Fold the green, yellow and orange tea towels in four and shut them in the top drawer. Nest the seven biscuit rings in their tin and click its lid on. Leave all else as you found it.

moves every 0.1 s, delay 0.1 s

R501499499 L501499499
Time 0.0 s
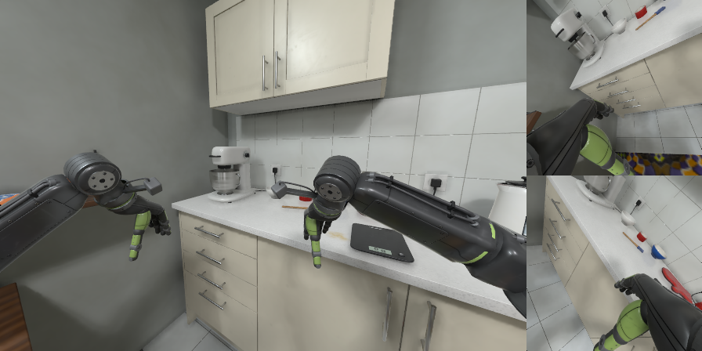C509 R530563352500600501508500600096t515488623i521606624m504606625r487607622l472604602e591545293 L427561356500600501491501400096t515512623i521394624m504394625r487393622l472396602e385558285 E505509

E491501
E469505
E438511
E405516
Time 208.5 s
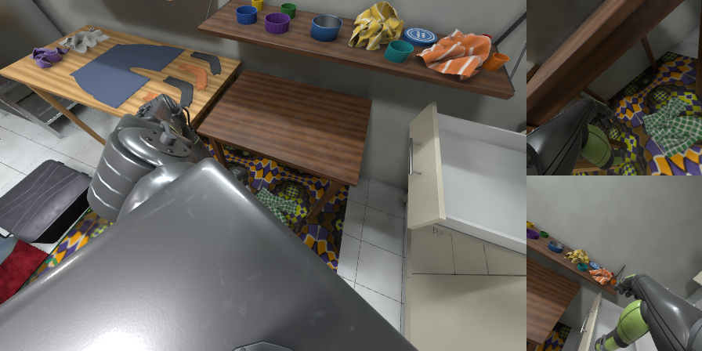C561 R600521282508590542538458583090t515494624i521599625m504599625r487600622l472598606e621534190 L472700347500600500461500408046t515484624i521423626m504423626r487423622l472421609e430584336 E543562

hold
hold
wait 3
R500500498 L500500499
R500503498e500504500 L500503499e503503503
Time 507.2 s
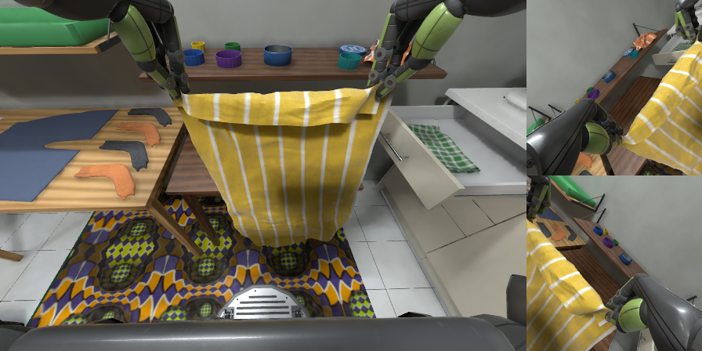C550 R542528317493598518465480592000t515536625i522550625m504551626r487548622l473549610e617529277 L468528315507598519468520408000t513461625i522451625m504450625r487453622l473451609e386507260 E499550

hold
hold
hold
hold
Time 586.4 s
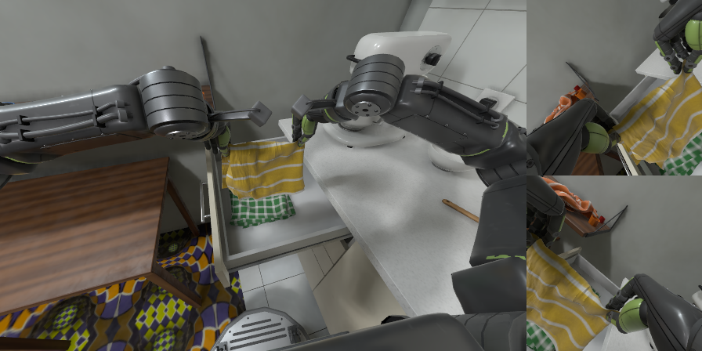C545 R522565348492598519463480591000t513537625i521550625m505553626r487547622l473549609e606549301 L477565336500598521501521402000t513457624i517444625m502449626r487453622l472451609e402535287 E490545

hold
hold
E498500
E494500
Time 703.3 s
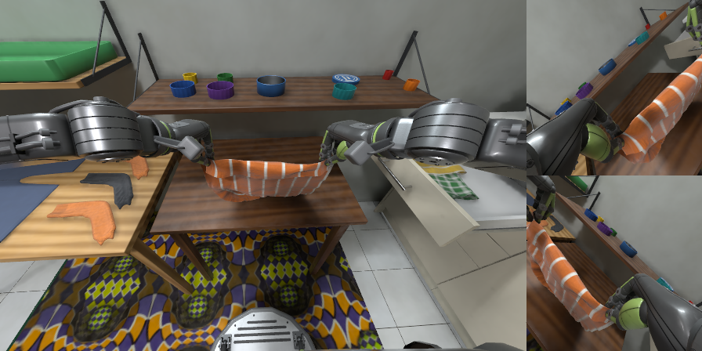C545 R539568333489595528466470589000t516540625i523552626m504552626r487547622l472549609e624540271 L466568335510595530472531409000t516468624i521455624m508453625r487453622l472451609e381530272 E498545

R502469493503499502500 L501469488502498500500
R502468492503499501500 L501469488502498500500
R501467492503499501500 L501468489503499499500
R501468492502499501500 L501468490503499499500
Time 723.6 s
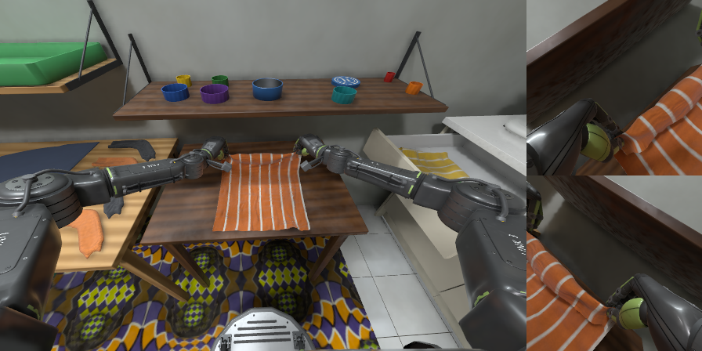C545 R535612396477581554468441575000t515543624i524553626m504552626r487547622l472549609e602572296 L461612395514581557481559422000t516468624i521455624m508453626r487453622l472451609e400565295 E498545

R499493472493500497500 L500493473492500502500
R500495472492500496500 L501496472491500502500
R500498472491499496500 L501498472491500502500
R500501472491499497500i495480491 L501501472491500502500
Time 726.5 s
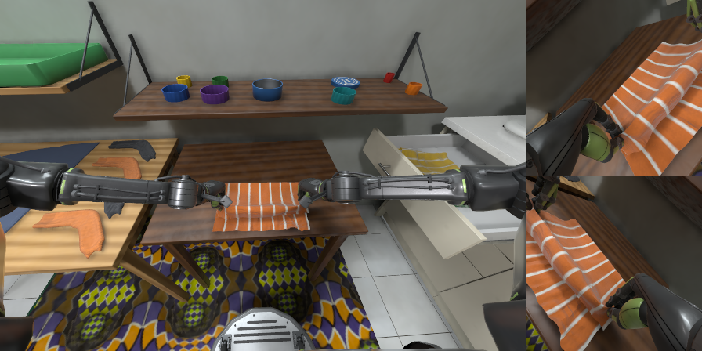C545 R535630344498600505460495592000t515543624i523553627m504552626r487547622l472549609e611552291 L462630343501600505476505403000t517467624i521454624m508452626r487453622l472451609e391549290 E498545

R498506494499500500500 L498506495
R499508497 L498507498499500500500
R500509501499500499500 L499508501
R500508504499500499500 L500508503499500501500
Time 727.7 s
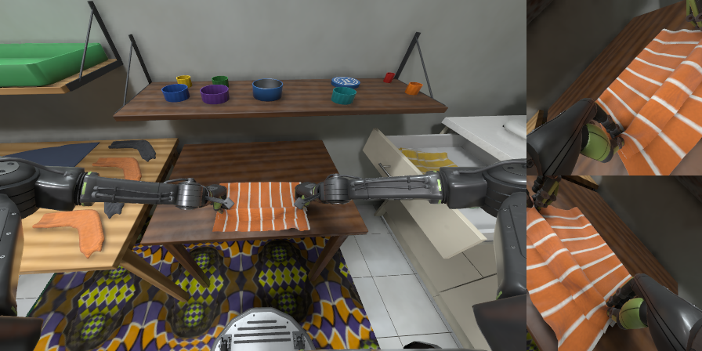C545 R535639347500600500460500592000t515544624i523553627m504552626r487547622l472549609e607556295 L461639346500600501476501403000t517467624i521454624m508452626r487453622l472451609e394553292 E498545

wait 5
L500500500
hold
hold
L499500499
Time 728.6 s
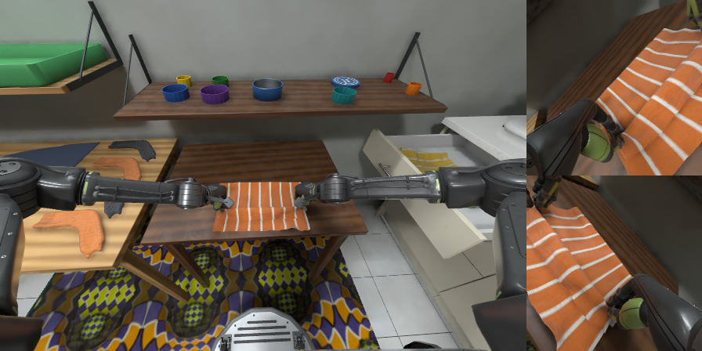C545 R534639348500600500460500592000t515544624i523553627m504552626r487547622l472549609e606556295 L461639346500600501476501403000t517467624i521454624m508452626r487453622l472451609e395554293 E498545

hold
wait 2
R500500499
R500501499
hold
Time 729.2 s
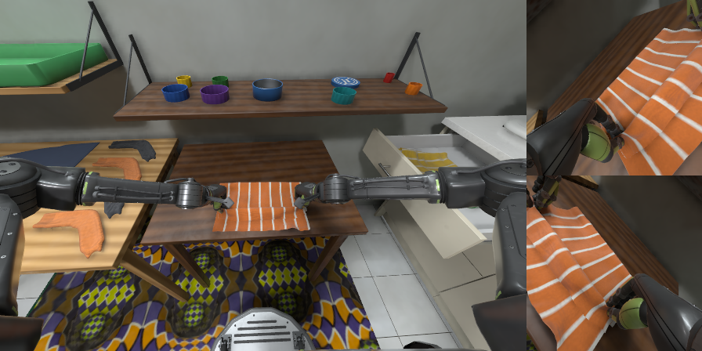C545 R534640348500600500460500592000t515544624i523553627m504552626r487547622l472549609e606556295 L461640346500600501476501403000t517467624i521454624m508452626r487453622l472451609e395554293 E498545

R500500500
R500500500
R500501499
hold
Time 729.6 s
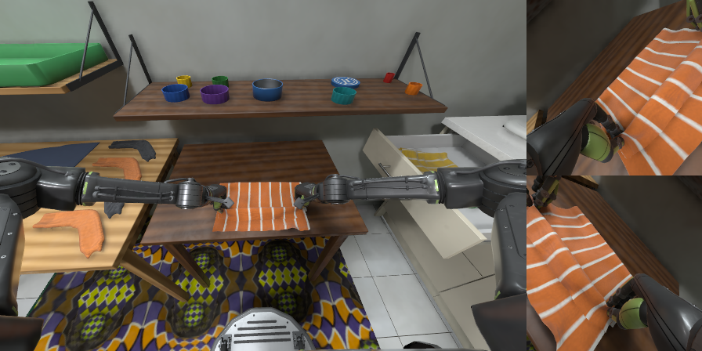C545 R534640348500600500460500592000t515544624i523553627m504552626r487547622l472549609e606557295 L461640346500600501476501403000t517467624i521454624m508452626r487453622l472451609e395554293 E498545

R500500499 L500500499
R500500499
hold
hold
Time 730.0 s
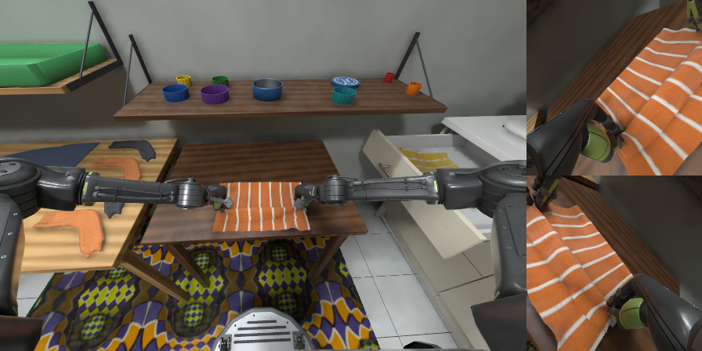C545 R534641348500600500460500592000t515544624i523553627m504552626r487547622l472549609e606557295 L461640346500600501476501403000t517467624i521454624m508452626r487453622l472451609e395554293 E498545

hold
R501500499t504526487i496482492m501491495r500502500l500501500 Lt502472489i498513494m497508495r500498500l500498500
R501499497t502510495i497494497m500501498r500507500l499509501 L499500498t500485495i499501498m497499497r500493500l499493501
R502499496t500490500i497508499m500511500r500517500l499515501 L499500497t499499500i500488502m497488500r499482502l500487500
R501499496t499482501i496513499m500514500r499521502l500518500 L499500496t499505501i500484501m499488500r500488500l500483500
R502499496t500480502i498516500m500513500r500513500l501510499 L499499496t499507502i500484501m499487500r501493499l501489500
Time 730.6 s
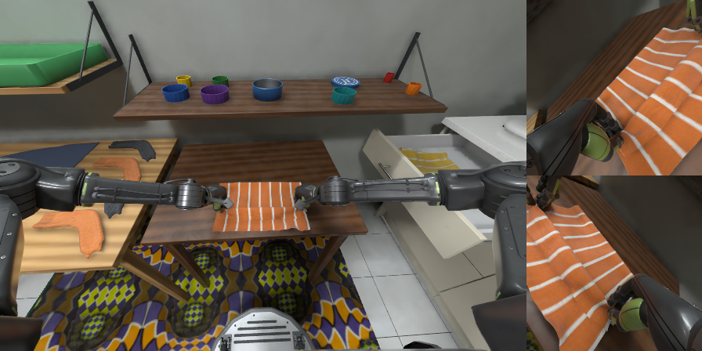C545 R535641347500600500460500592003t515540623i522558626m504559625r487559622l471561610e607557295 L461640346500600501477501403004t516464623i521447625m504445625r487441623l472442610e394554292 E498545

R501499495t500489501i499509500m500506500l501506499 L499498496t499506501i500491500m500493500r501496498l501495500
R501499495t500497500i500502500 L499498496t500502500i500497500
R501499495 L500499497
Ri500498500m500499500l500501500 L500499497i500501500
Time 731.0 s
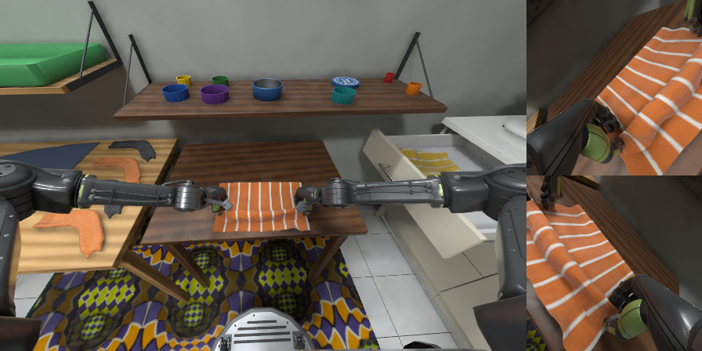C545 R536641345500600500460500592028t515526624i521569626m504568626r487568622l472569609e608558294 L460640344500600501477501403021t515471624i521435626m504435625r488436621l473434610e393554292 E498545

R500500498 L500500498
R500500499
hold
hold
R500492499501499500500t500495500i500506500m500506500r500506500l500506500 L500492499t500506500i500494500m500494500r500494500l500494500
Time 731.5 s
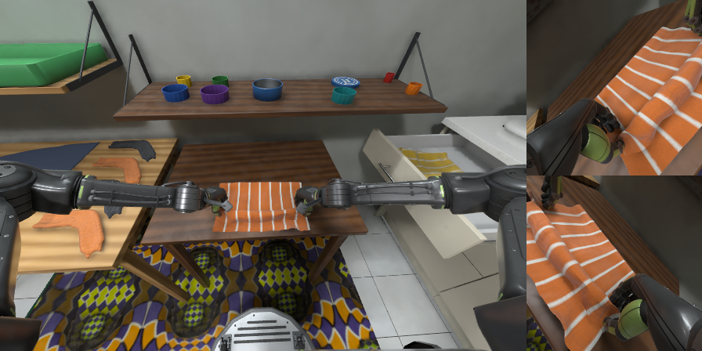C545 R536641345500600500460500592026t515526624i521567626m504567626r487568622l472570609e608558293 L460640344500600501476501403020t515471624i521436626m504435625r488435621l473434610e393554291 E498545

R500485499t500487500i500513500m500513500r501511500l500513500 L501485499500499500500t500516500i500484500m500486500r500489501l500485500
R500478500503498501500r500511500 L502478499501497500500m500486500r500488501l500487500
R499474501504496502500t500493500r500507500 L504474498501495499500r500490500l500490499
R499477505505494503500 L511478495502493500500m500496500
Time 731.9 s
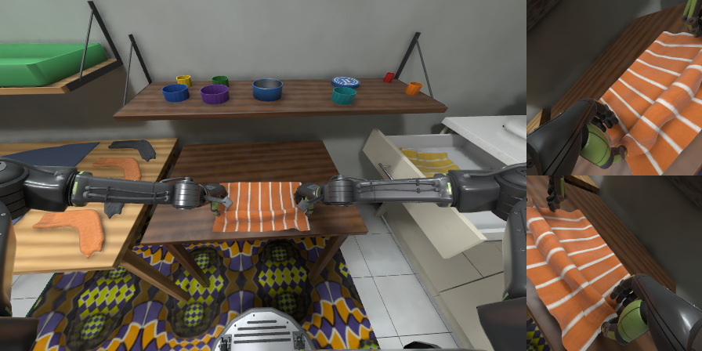C545 R536637345500600501459499591043t515518625i521576626m504576626r488576622l472579610e610555292 L461636344500600501478501403040t515481625i521425626m504426625r488427622l473423610e393552291 E498545

R498484509506493504500 L519485493503490501500e514495512
R499489512507493505500 L524489492503489501500
R499491512507493505500 L524490493503489500500
R499491512507493505500 L524491492503488500500
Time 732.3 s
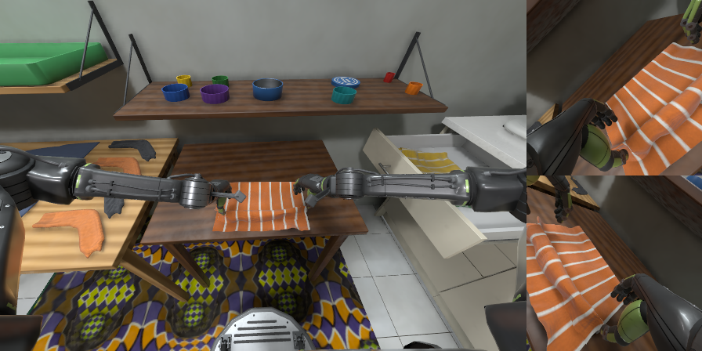C545 R535628349493599510451488586051t515514624i521580626m504580626r487580622l472583609e613553289 L468627342500600505492505400052t515487624i521420626m504420625r488420621l472417609e398549295 E498545

R498491512507492505500 L523492492503488501500
R498490512507492505500 L523492491503489501500
R498490512507493505500 L523491492504489501500e533501516
R498491512507493505500 L524491492503488501500e534501515
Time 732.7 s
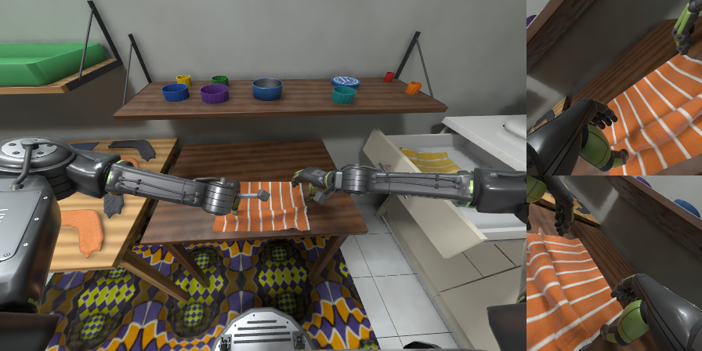C545 R534624355484597519442475578051t515514624i521580626m504580626r487580622l472583609e614554287 L478624339498600510509510401052t515487624i521420626m504420625r488419621l472417609e409551302 E498545

R498491511506493505500 L523491493503489501500e535502513
R498491511506493505500 L521492492503490500500e531503510
R497491510506493504500 L519492493503491500500e529502508
R498495507505495503500 L514496494502492500500e524502506
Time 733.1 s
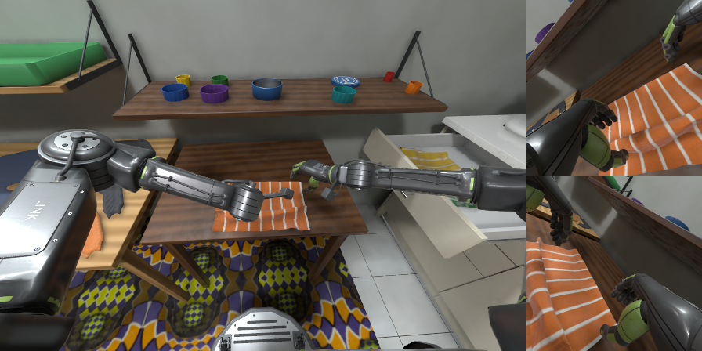C545 R533620361475593526437464568051t515514624i521580626m504580626r487580622l472583609e614553287 L488620336496599514525515404052t515487624i521420626m504420625r488419621l472417609e423551307 E498545

R499494505504497503500 L510495496502494500500e517502504
L505497497
R499499500
hold
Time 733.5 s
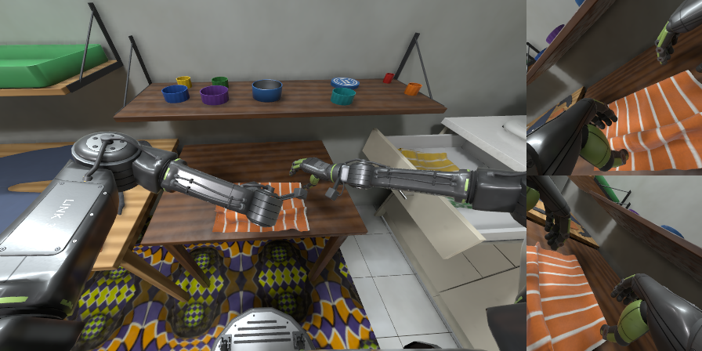C545 R532620363470591530435458563051t515514624i521580626m504580626r487580622l472583609e613555287 L493620334494599516534517407052t515487624i521420626m504420625r488419621l472417609e431553309 E498545

L499499499
R499498499
hold
hold
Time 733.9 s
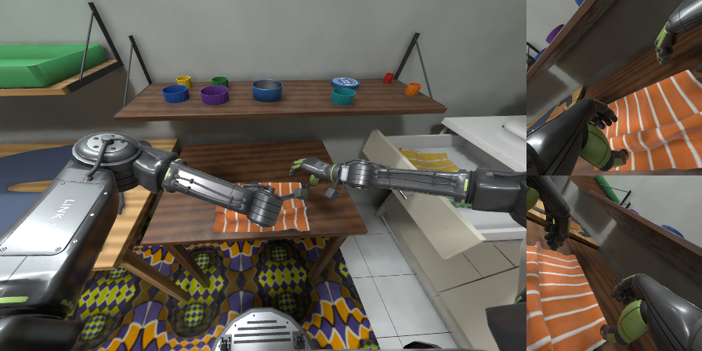C545 R532620363470591530435458563051t515514624i521580626m504580626r487580622l472583609e613555288 L493620334494599516534517407052t515487624i521420626m504420625r488419621l472417609e431553309 E498545

hold
Re499503500
Re501507498
Re501509498
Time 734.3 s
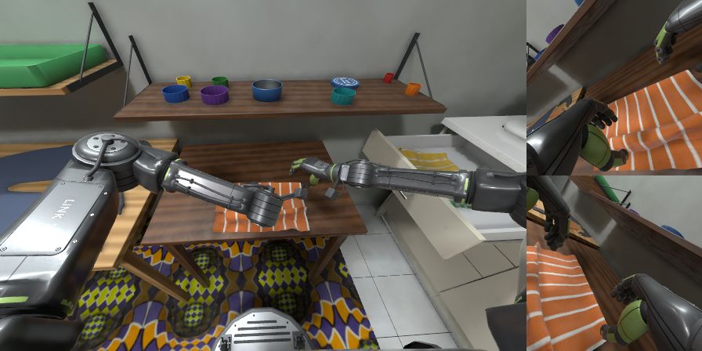C545 R532620363470591529435458563051t515514624i521580626m504580626r487580622l472583609e614555287 L493620334494599516533517407052t515487624i521420626m504420625r488419621l472417609e431553309 E498545

Re501510498
Re502511497
Re502515496
R498498499e502517495
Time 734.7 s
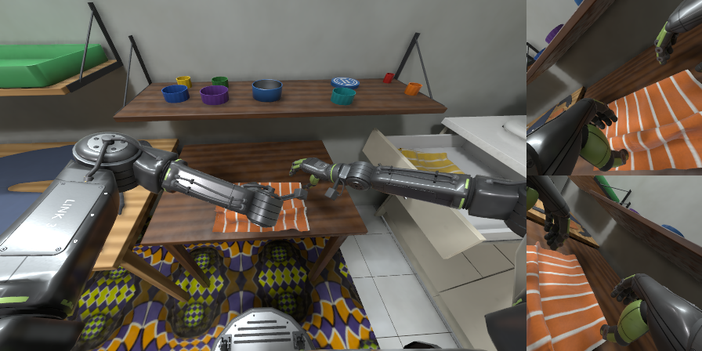C545 R532620363470591529435458563051t515514624i521580626m504580626r487580622l472583609e615559286 L493620334494599516533517407052t515487624i521420626m504420625r488419621l472417609e431553309 E498545

Re501522494
R499500499500499499500e501517495
Re500508498
R499498499500500500500
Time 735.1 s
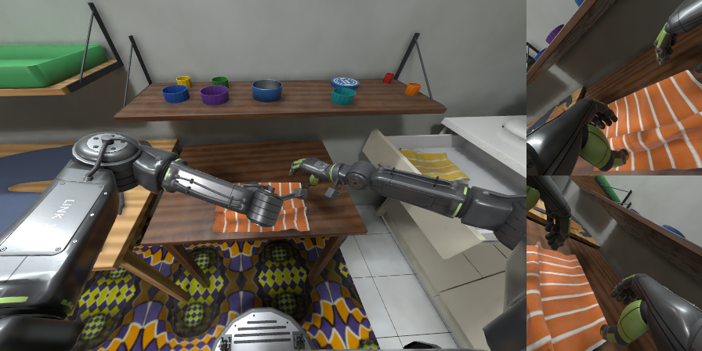C545 R532620363470591529434458563051t515514624i521580626m504580626r487580622l472583609e615567283 L493620334494599516533517407052t515487624i521420626m504420625r488419621l472417609e431553309 E498545

hold
hold
hold
B499497504
B497490513
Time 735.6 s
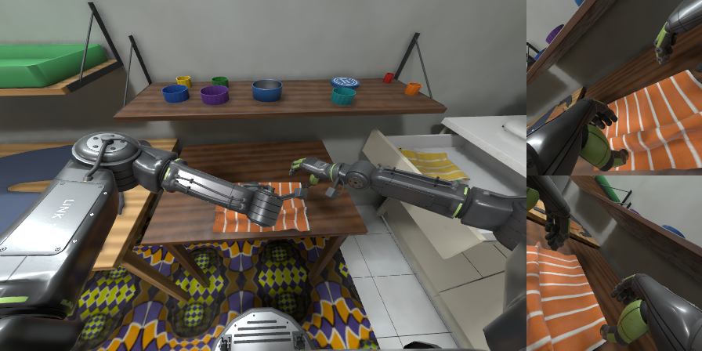C545 R532620363470591529434458563051t515514624i521580626m504580626r487580622l472583609e616568283 L493619334494599516533517407052t515487624i521420626m504420625r488419621l472417609e431553309 E498545

B495481524
B494473535
B492465545
B490458554
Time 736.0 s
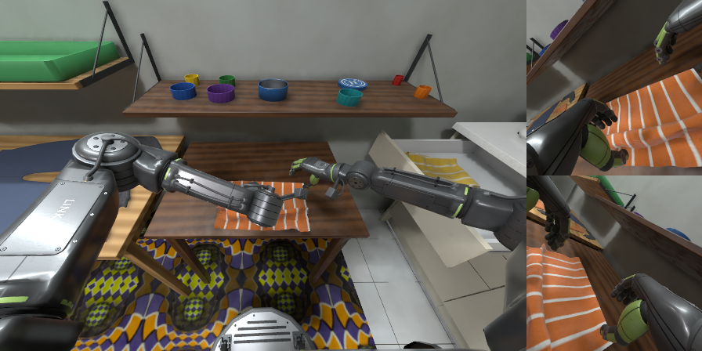C545 R533619363470591529434458563051t515514624i521580626m504580626r487580622l472583609e617568283 L493619334495599516534517407052t515487624i521420626m504420625r488419621l472417609e432553309 E498545

B489451562
B489447568
B489443573
B488440577
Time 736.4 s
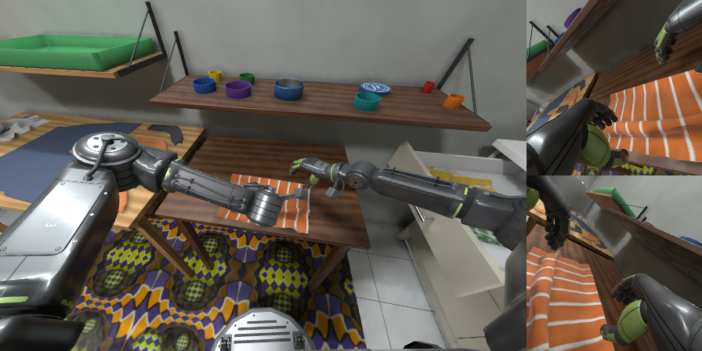C545 R533619364470591529434458563051t515514624i521580626m504580626r487580622l472583609e616568284 L493619334495599516533517407052t515487624i521420626m504420625r488419621l472417609e431553310 E498545

B488438579
B488438579
B488439578
B488441576
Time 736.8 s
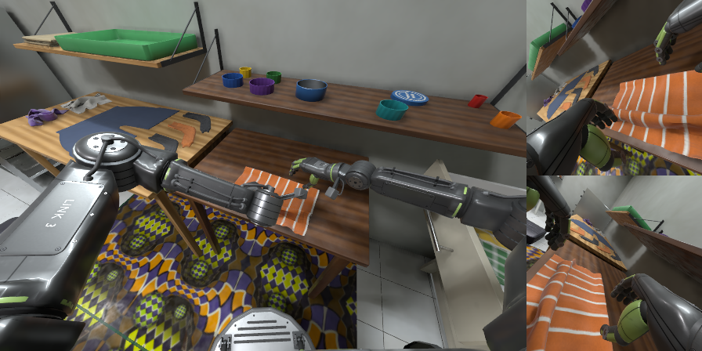C545 R532620364470591529434458563051t515514624i521580626m504580626r487580622l472583609e615568284 L493619335494599516533517407052t515487624i521420626m504420625r488419621l472417609e431553310 E498545

B488444572
B489449566
R498499499 B490454560
B491461551
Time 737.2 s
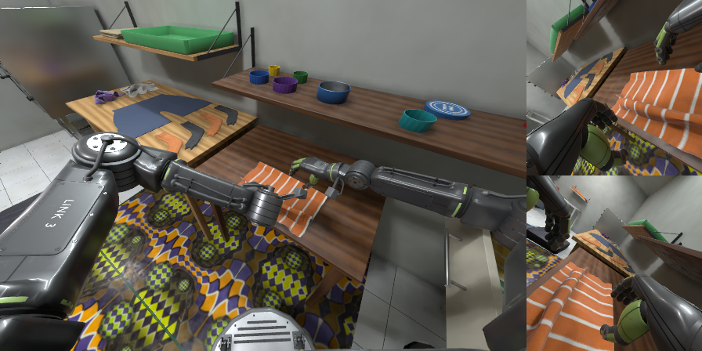C545 R532620364470591529434458563051t515514624i521580626m504580626r487580622l472583609e615568284 L492620335494599516533517407052t515487624i521420626m504420625r488419621l472417609e430553310 E498545

B493467542
B494475532
B496484521
B498493510
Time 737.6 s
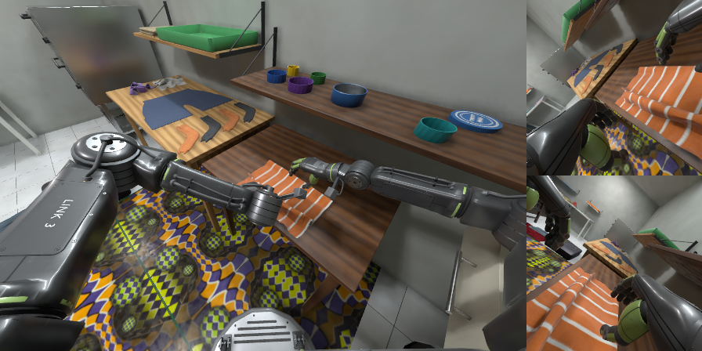C545 R532620364470591529435458563051t515514624i521580626m504580626r487580622l472583609e614568284 L492620334494599516533517407052t515487624i521420626m504420625r488419621l472417609e430553309 E498545

hold
hold
hold
hold
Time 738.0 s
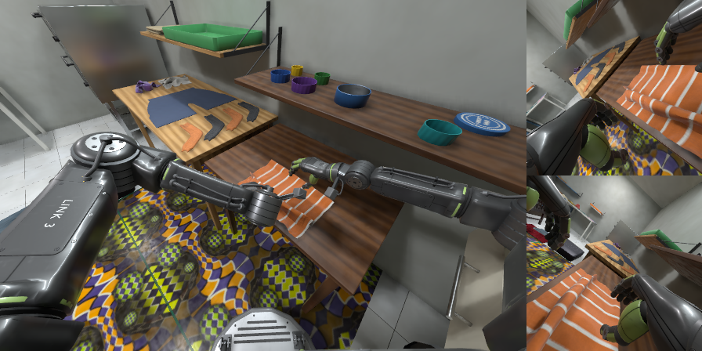C545 R532620364470591529434458563051t515514624i521580626m504580626r487580622l472583609e615568283 L492620334495599516534517407052t515487624i521420626m504420625r488419621l472417609e430553309 E498545

hold
L499499499 E491500
E476500
E465500
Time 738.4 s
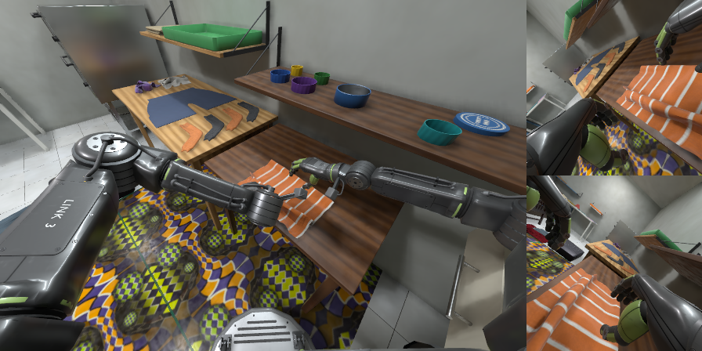C545 R531620364470591529434458562051t515514624i521580626m504580626r487580622l472583609e615568284 L492619334494599516534517408052t515487624i521420626m504420625r488419621l472417609e430553309 E498545

L499499499 E469500
hold
hold
hold
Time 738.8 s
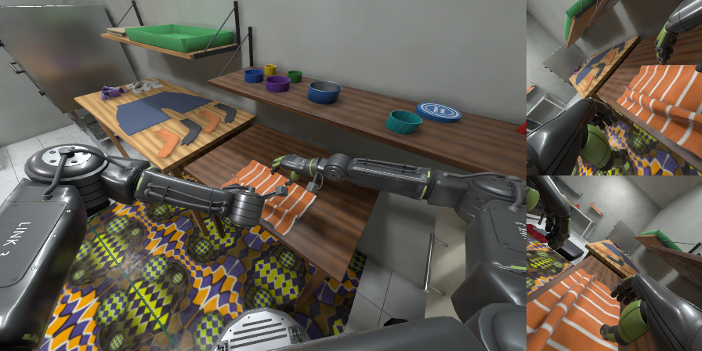C545 R514620367466591525427458554051t515514624i521580626m504580626r487580622l472583609e607568298 L479620332492599515545517413052t515487624i521420626m504420625r488419621l472417609e421553299 E490545

hold
hold
hold
R498502502499499498500 L501501502500499500500
R498504505498498497500 L502504505499497499500
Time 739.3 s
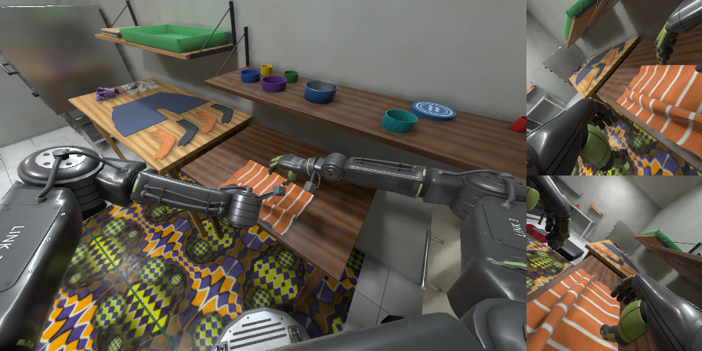C545 R513620367466591525426458553051t515514624i521580626m504580626r487580622l472583609e607568299 L478620332492599515546517413052t515487624i521420626m504420625r488419621l472417609e420553299 E490545

R499507509497497496500 L503508509498496498500
R500509512497496494500 L504510512497495498500
R499511514496496493500 L506511514497495498500
R498511515496496493500 L506511514497494498500
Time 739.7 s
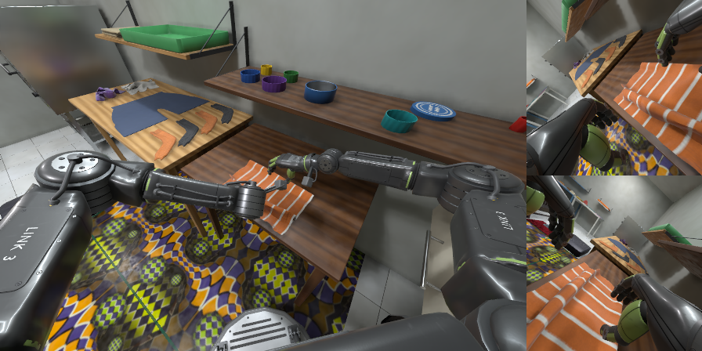C545 R513624371472594519421466551051t515514624i521580626m504580626r487580622l472583609e602567303 L480624337494599511552513416052t515487624i521420626m504420625r488419621l472417609e422556299 E490545

R498512515496495492500 L506512514497494498500
R499512515496495492500 L506512514497494498500
R499511515496495492500 L505512514498494498500
R500510515496496492500 L505512514498494498500
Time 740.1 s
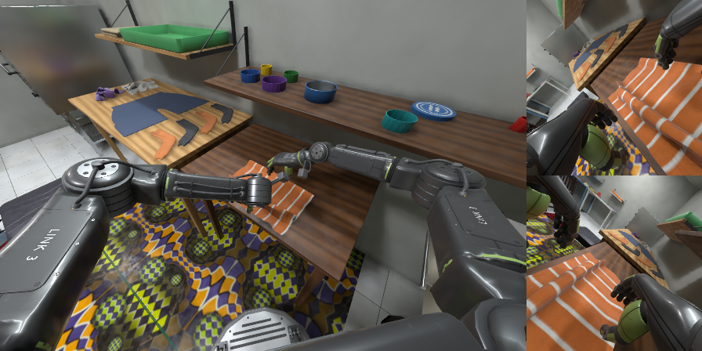C545 R513630378482598510414479547051t515514624i521580626m504580626r487580622l472583609e594570308 L483629343496600505560507420052t515487624i521420626m504420625r488419621l472417609e428561300 E490545

R500510514496496492500 L505512513498494498500
R501509514497496492500 L504511512498495498500e513507501
R501508513497496493500 L503510511499495498500e512505501
R501507511497496493500 L503509510499496498500
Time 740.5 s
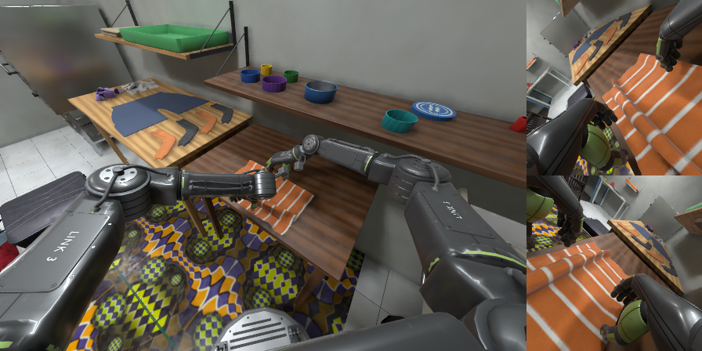C545 R514635384493600504410492542051t515514624i521580626m504580626r487580622l472583609e583572313 L485635349498600502567502425052t515487624i521420626m504420625r488419621l472417609e433565301 E490545

R500505508498497494500 L502507508499497499500
R500502506499498496500 L502504506499498499500
R500501503 L501502502500498499500
R500500500500500499500
